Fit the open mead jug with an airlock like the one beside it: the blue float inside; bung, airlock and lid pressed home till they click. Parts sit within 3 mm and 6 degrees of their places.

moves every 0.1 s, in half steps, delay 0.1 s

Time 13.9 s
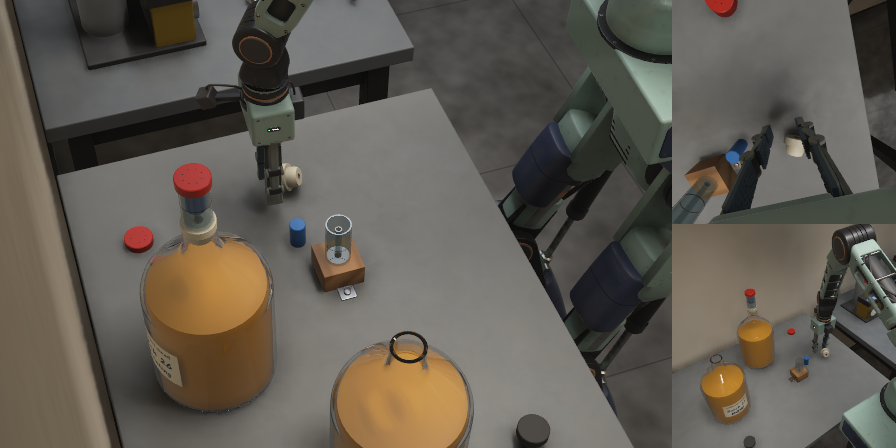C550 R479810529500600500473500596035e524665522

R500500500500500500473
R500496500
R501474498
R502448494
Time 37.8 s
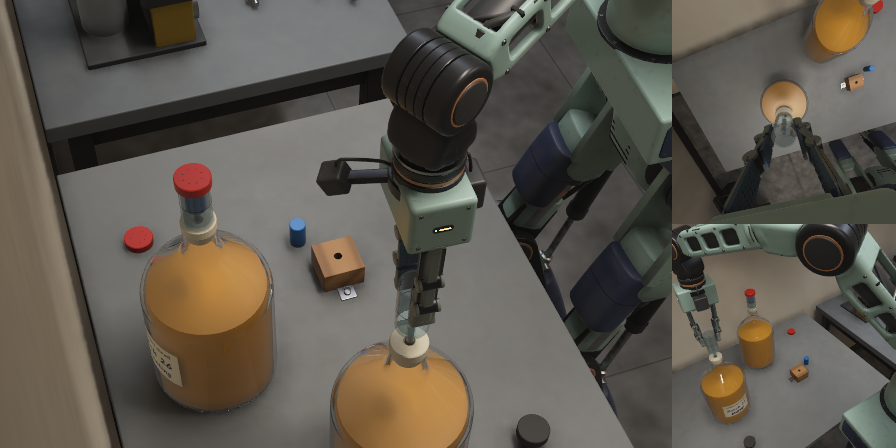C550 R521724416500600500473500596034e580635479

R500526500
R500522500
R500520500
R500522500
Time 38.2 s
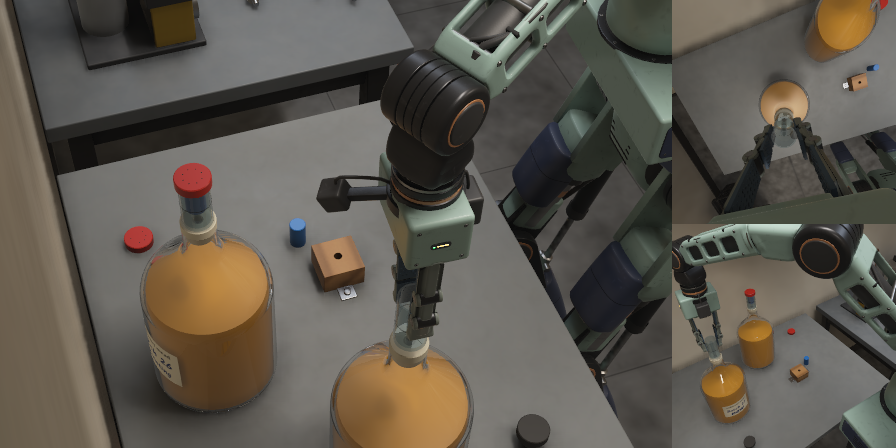C550 R521729416500600500473500596034e580636478

R500526500
R500536500
R500542500
R500544500
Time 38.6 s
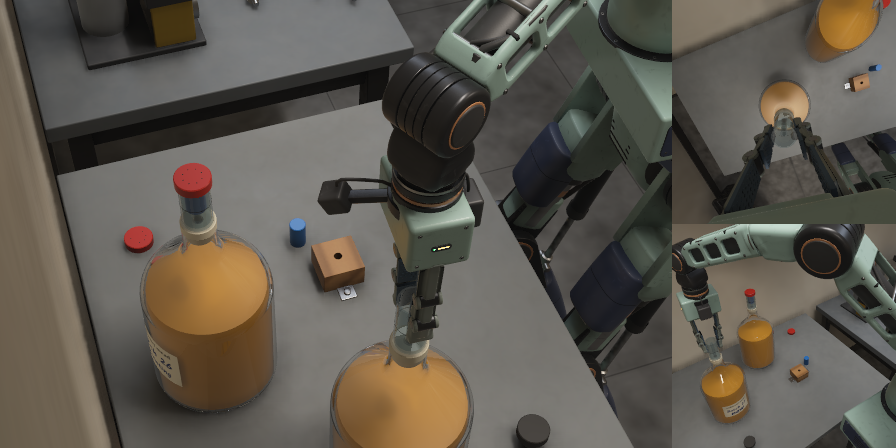C550 R521730416499600499473501596034e579636477

hold
hold
hold
R502518501
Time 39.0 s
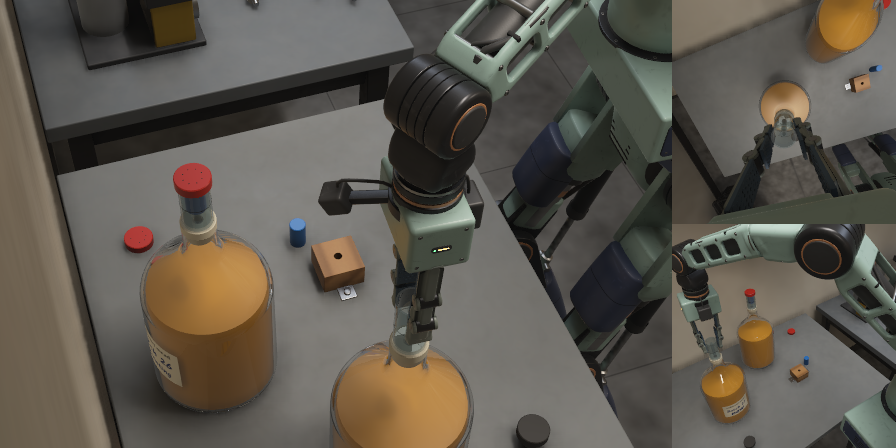C550 R521731416499600499473501596034e579636477

R502500501
R502496501
hold
hold
R502498501501500498522
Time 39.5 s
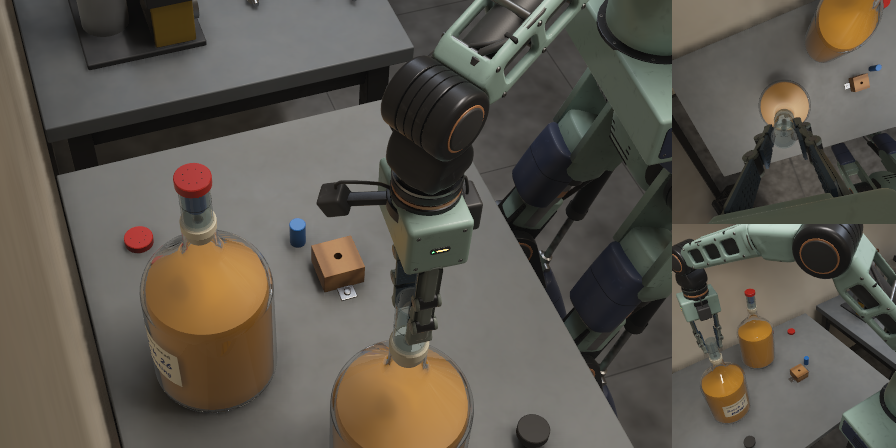C550 R521731416499600499473500596034e580636478

R502502501
hold
R498500499
R500478500500504500500
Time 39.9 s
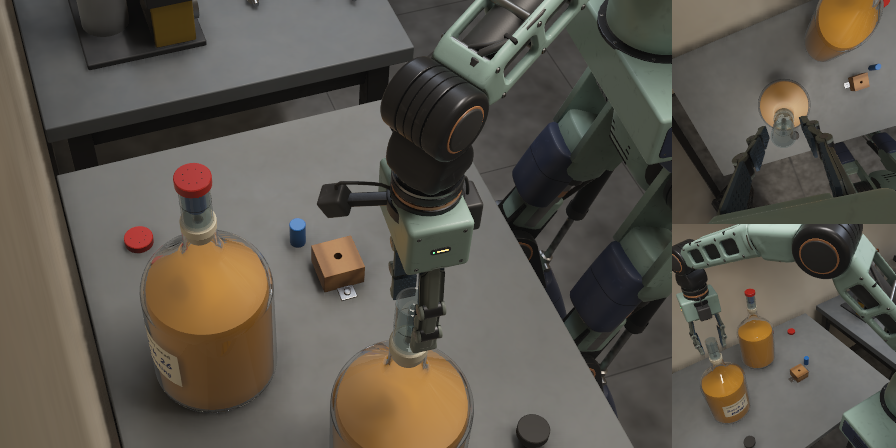C550 R521731416500600500473500596057e579636478

R499452502500510500500
R499424504500512500500
R498408506500512500500
R494408521500512500500
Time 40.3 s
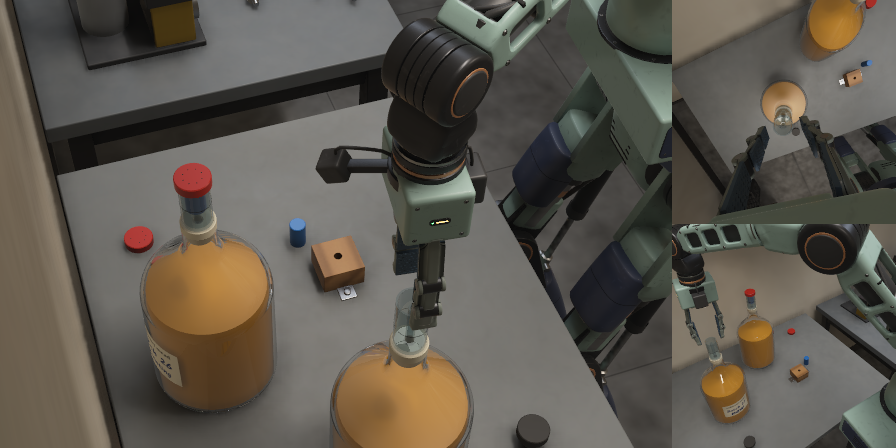C550 R521718417500600500480500598057e580634480

R486424537500512500493
R478466559501512498500e506478528
R473508573501512498500
R472542577500512500500
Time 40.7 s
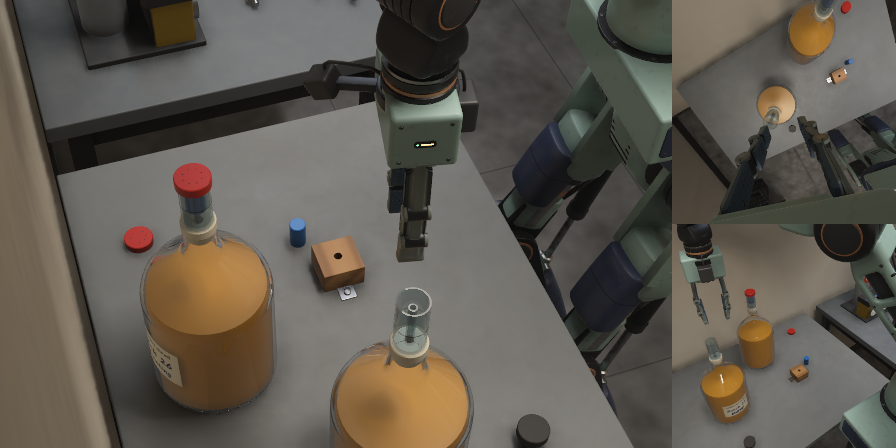C550 R518706427500600500490500599050e581629486

R472560577500512500500
R474572571500512500500
R474578568502512501500
R475580567502512501500
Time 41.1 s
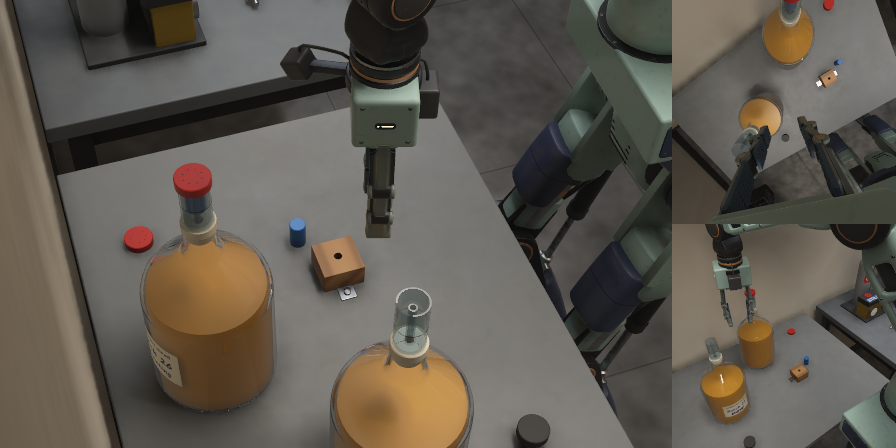C550 R512720443500600499499501600050e581626492

R476578565500512500500
R476580565500512500500
R475580564502512501500
R475578564502512501500
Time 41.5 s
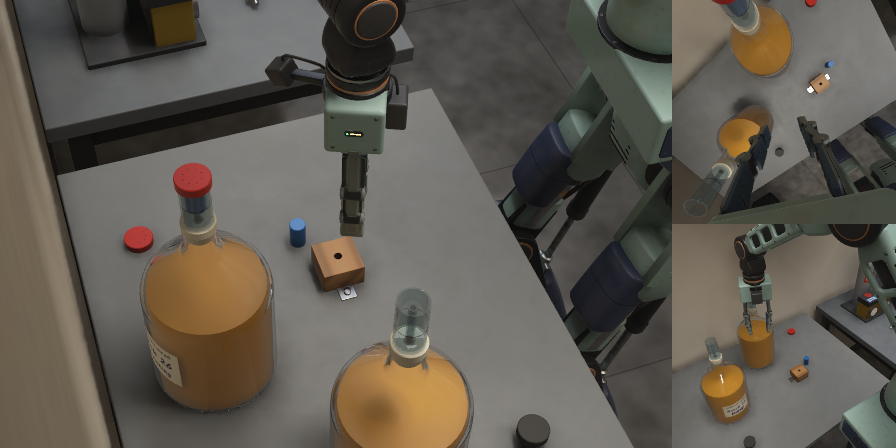C550 R506738458500600499508501600050e577626493

R476578565500512500500e469520491
R476578565500512500500
R476580565500512500500
R476578565500512500500
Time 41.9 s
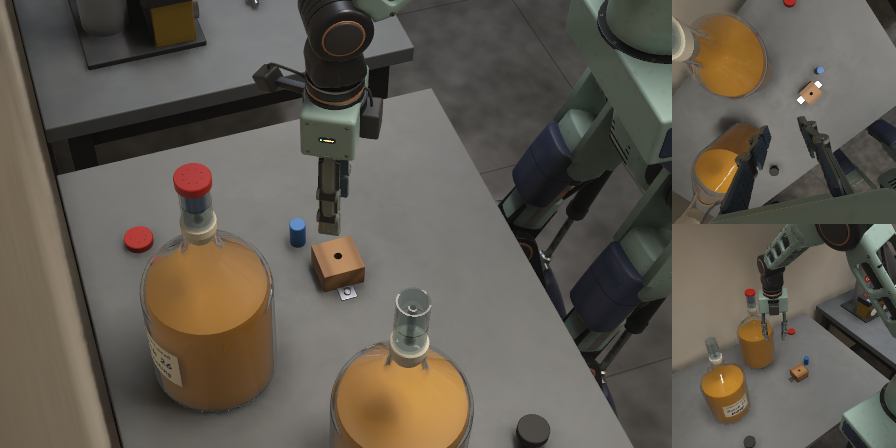C550 R501755473500600500517500598050e569631491

R476578565500512500500
R476580565499508502500
R476578565500504503500
R478578567
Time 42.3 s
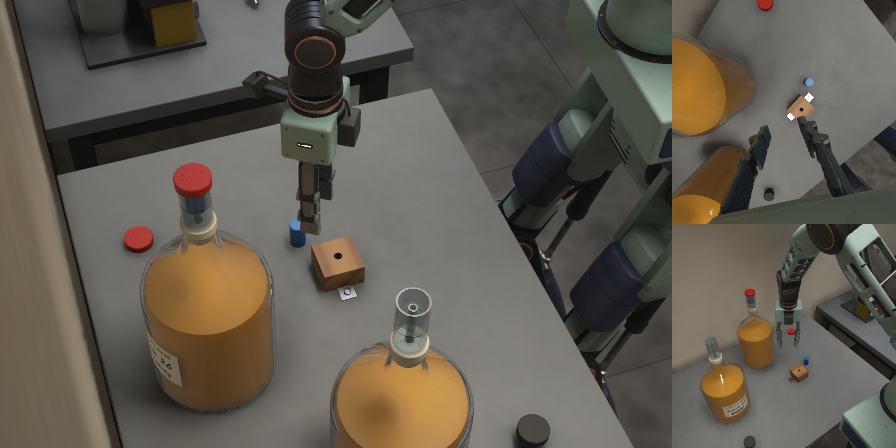C550 R496773487500600499524500597050e557638492

R476578565
R475578564
R476576563
R480562553
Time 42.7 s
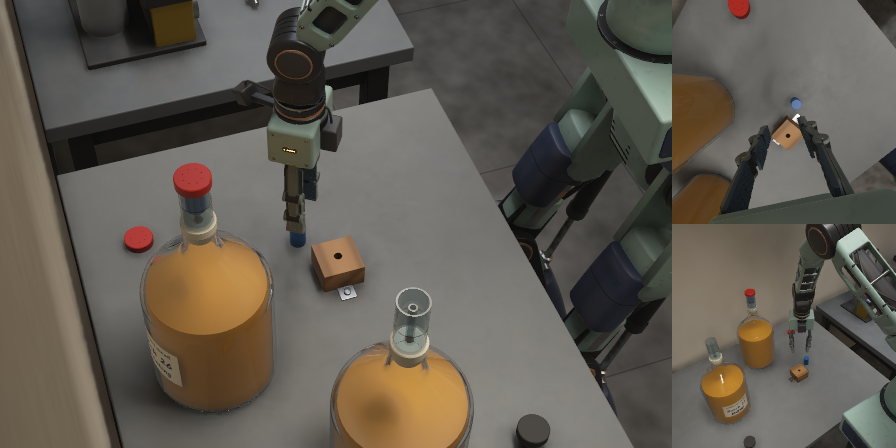C550 R491790502500600500525500597050e543648497

R487542538499502502500
R493522518
hold
hold
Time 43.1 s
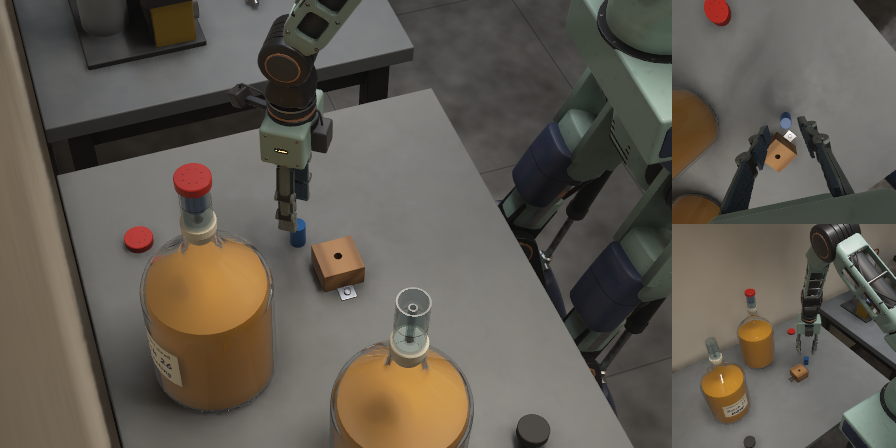C550 R488798509500600500525501597050e535654502

hold
R504516501
R508532503
R506540502
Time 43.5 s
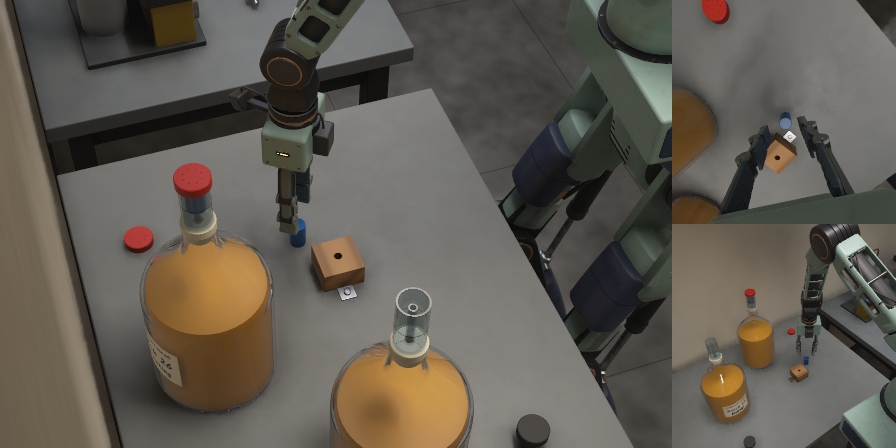C550 R489801509500600500525500597050e535655502

R502536501
R500526500
R500512500500500500470
R500504500
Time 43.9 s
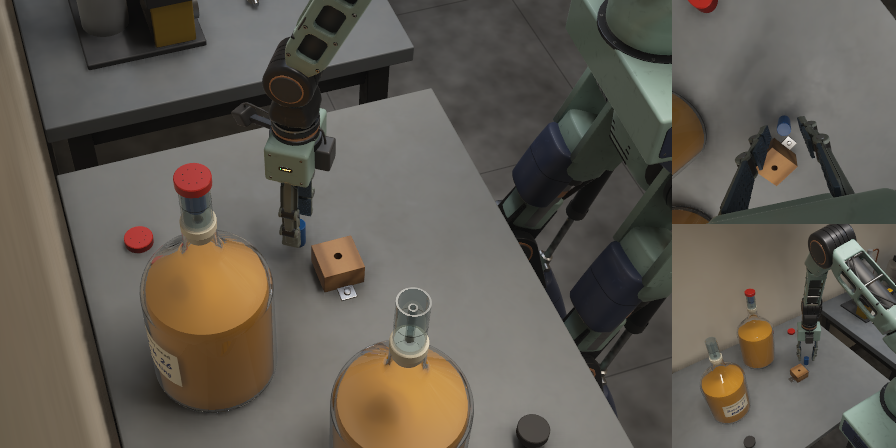C550 R490807509500600500525500597050e531660503

R500502500
hold
hold
hold
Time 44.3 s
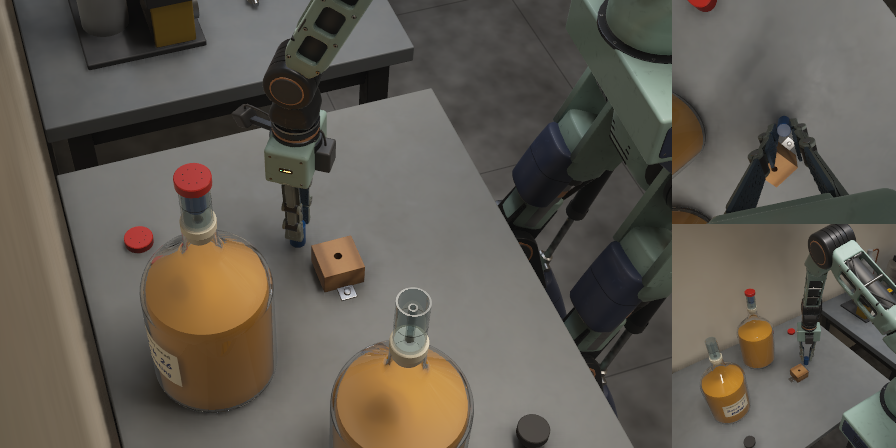C550 R490808509500600500525500597023e531661503

R500496500
R500476500500500500496
R501450496
R506422487
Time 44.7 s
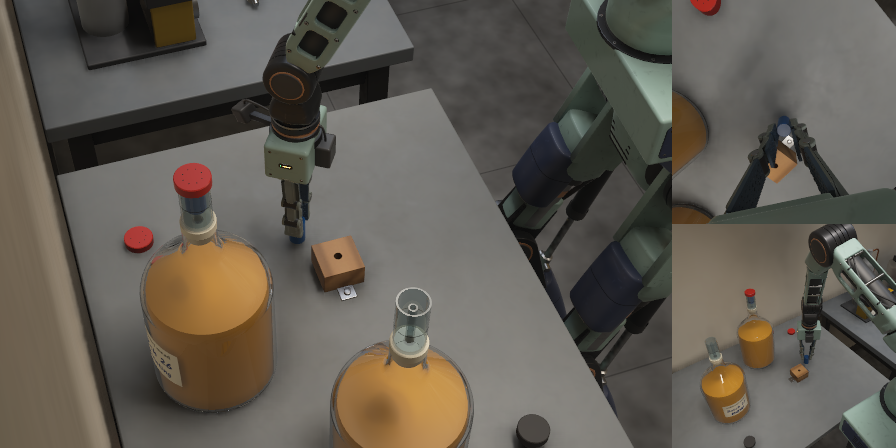C550 R489804509499600500525500597022e532659503

R509404476
R515402461e565440470
R520408447
R524418435
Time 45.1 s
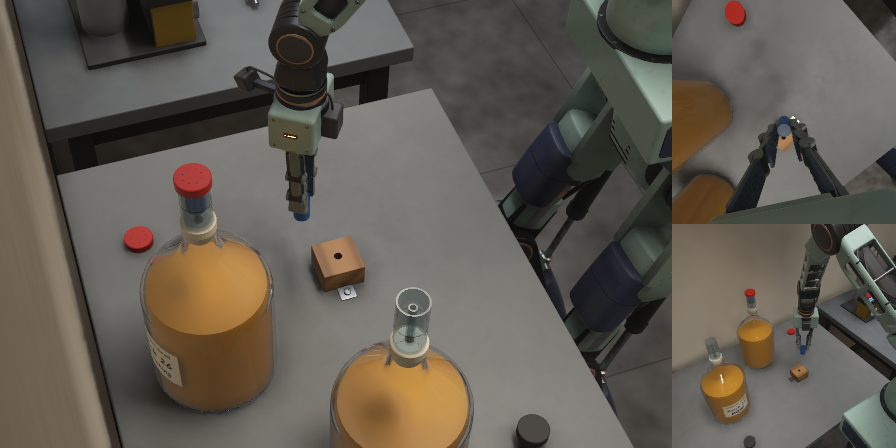C550 R492784502499600499525501597022e544646500

R524424427
R527428424
R527426422501500498500
R527426422
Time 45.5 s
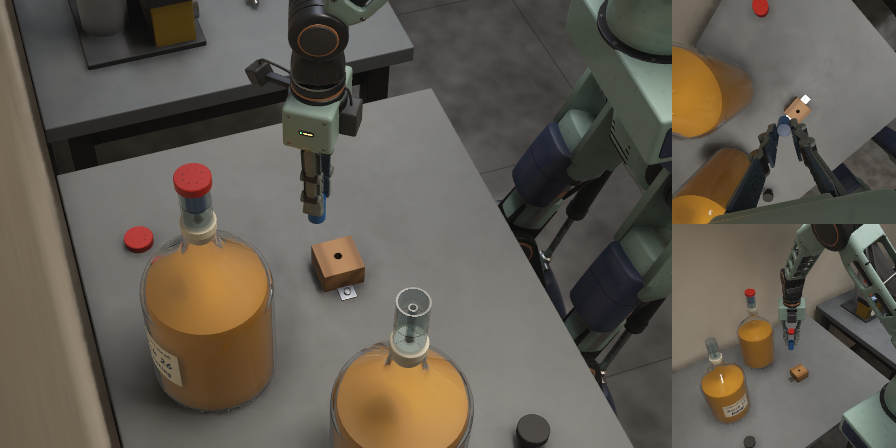C550 R497767486499600500525501597022e558636494

R527428424
R527428424
R527428422
R527430424
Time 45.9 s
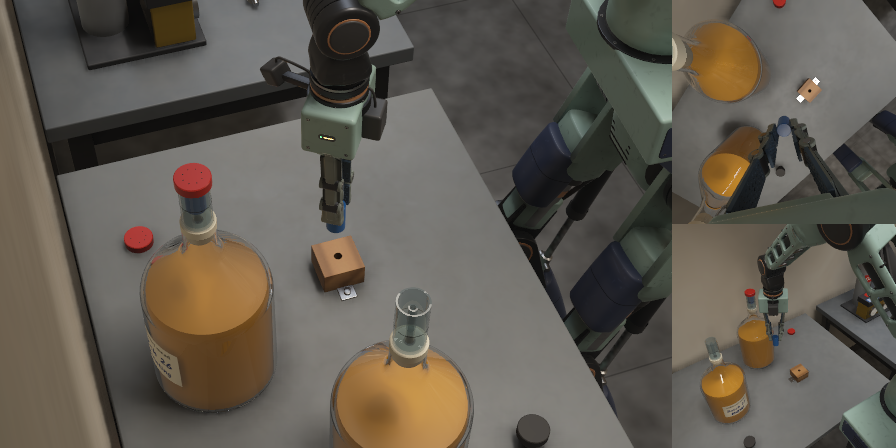C550 R503750469499600500525500597022e570630491

R527428424
R528428423e533494488
R527426422
R527428424
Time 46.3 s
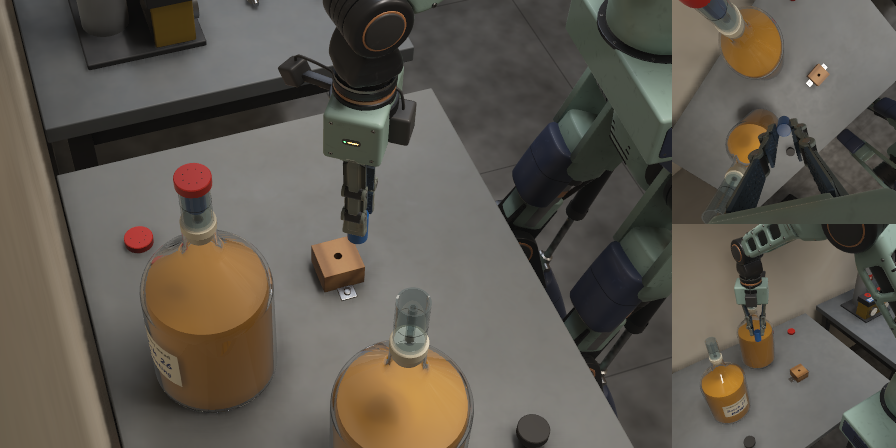C550 R509734452500600500526500597022e579628490

R527428424
R528430423
R526432426501498498500
R520444439
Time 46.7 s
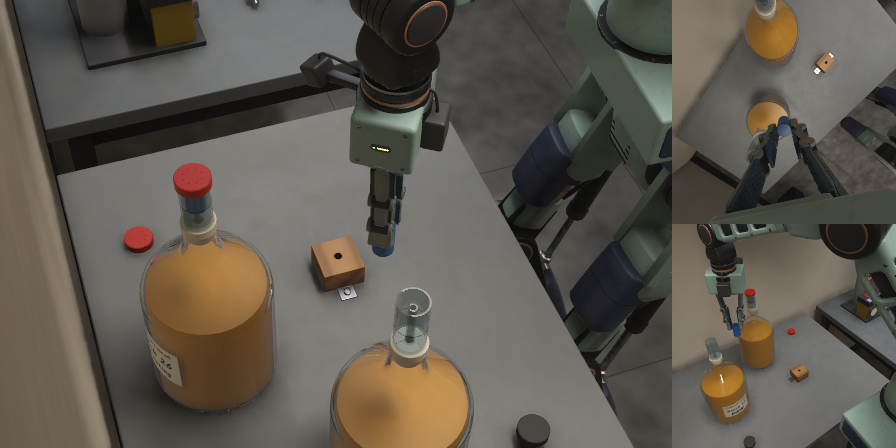C550 R515718435500600500526500597022e583628487

R514460457
R507482478
hold
hold
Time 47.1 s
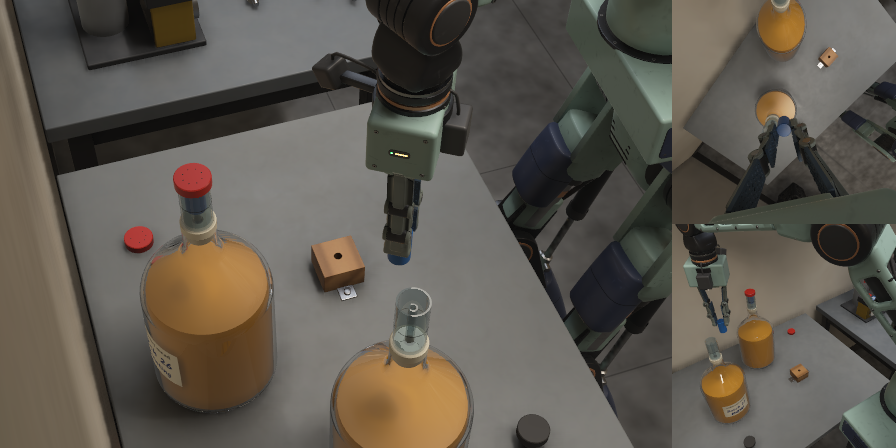C550 R518711427500600500525500597022e583630484

R500500500
R502500497
R507500482
R512502466
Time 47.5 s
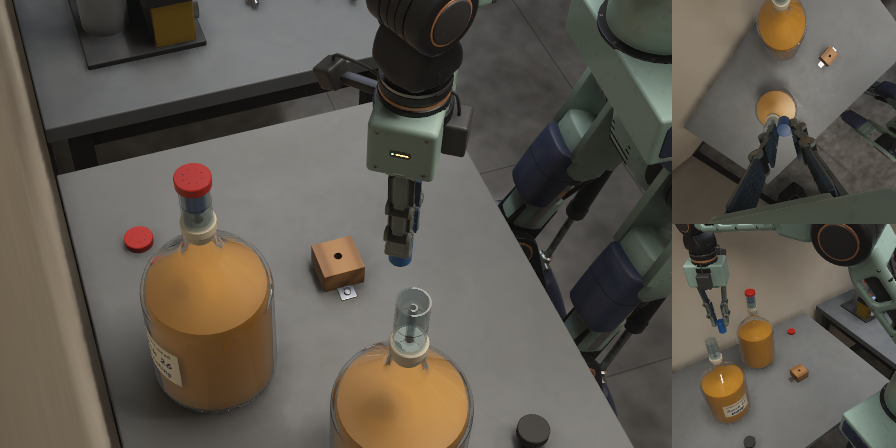C550 R518711426500600500525500597022e583630484

R515506456
R515510458
R510510472
R505512484497500500500
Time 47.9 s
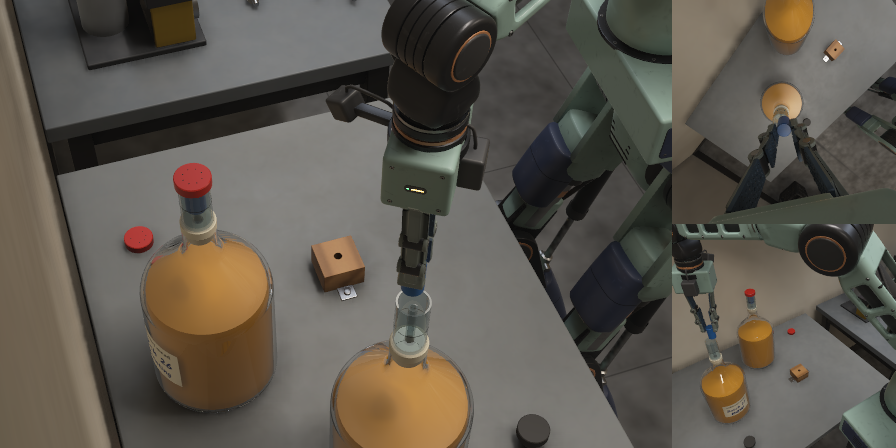C550 R521712417500600501525499597022e583634479

R502514494
R501516498
R500522500
R500528500
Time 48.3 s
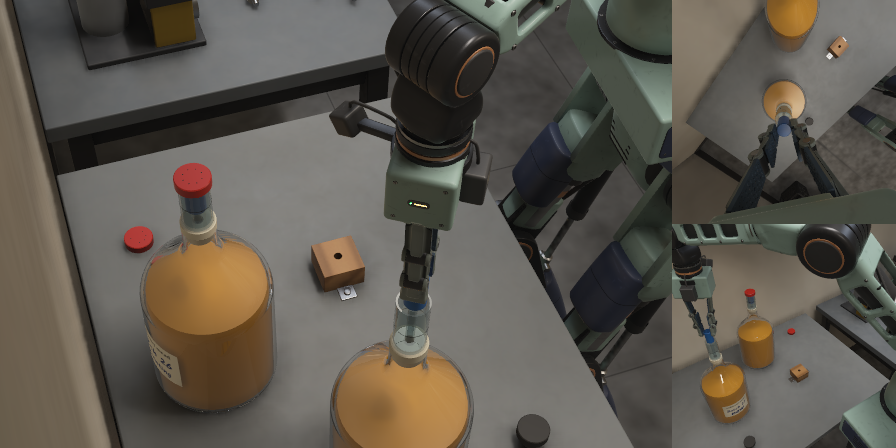C550 R522715416500600500525501597022e583634478

R500528500
R500526500
R499516502
R499508502500500500540
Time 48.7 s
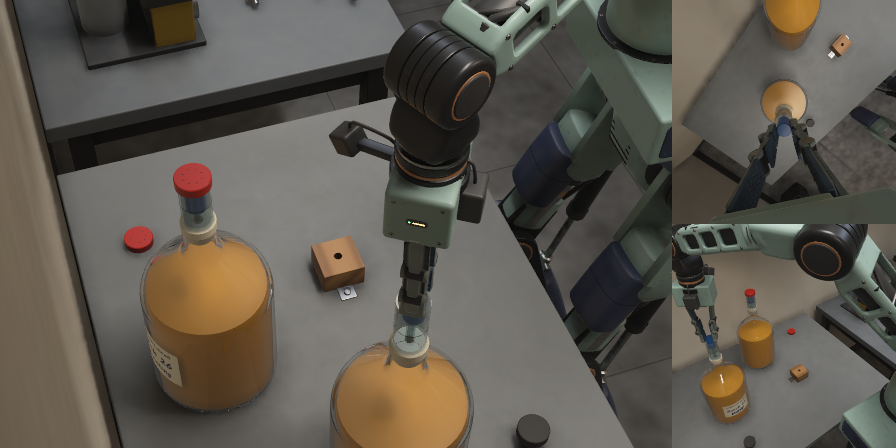C550 R522721416500600500525500597022e583635477

R500502500500500500540
R500500500500500500540
R500500500500500500533
hold
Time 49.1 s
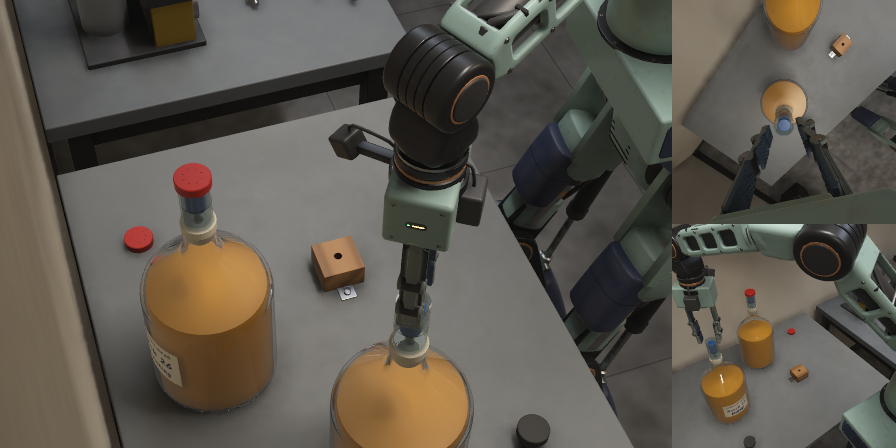C550 R522722416500600500525500597051e583635477

hold
hold
hold
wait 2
R496476505502496501500
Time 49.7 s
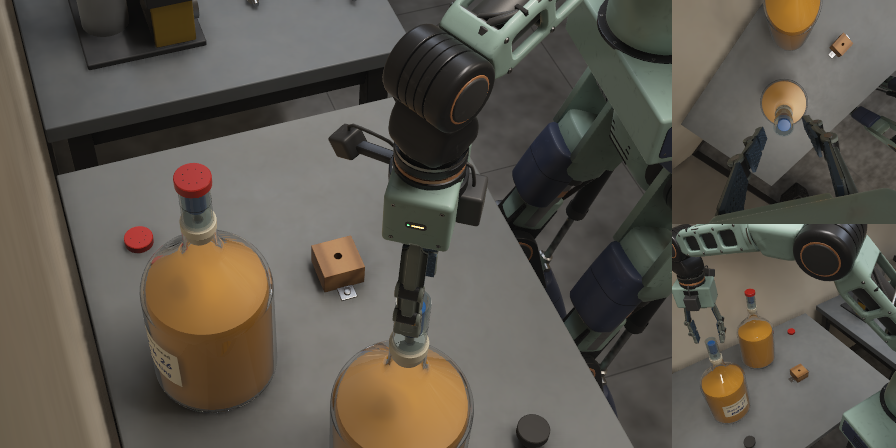C550 R522722416500600500525500597064e582635477

R493454515500490503500
R478448544499488504500e509472530
R464458574499490504500
R456474590500490503500
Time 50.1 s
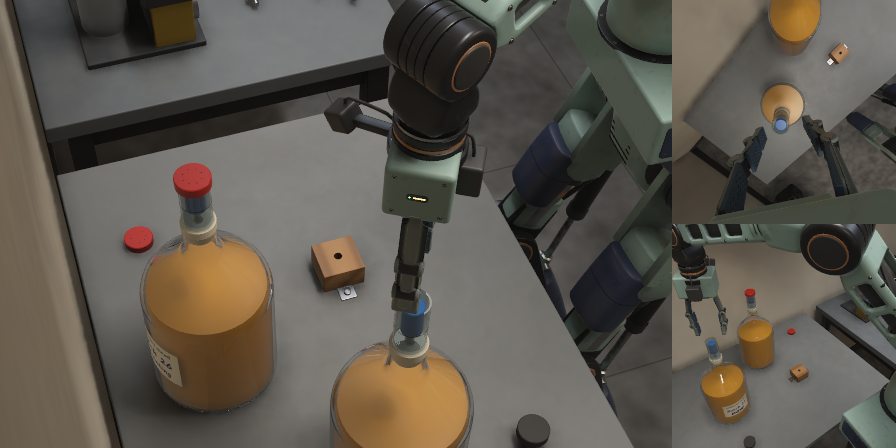C550 R519714421498600500519501598064e583632481

R453490598502488504500
R451500597501488506500
R450504598500490503500
R446510597500490503500
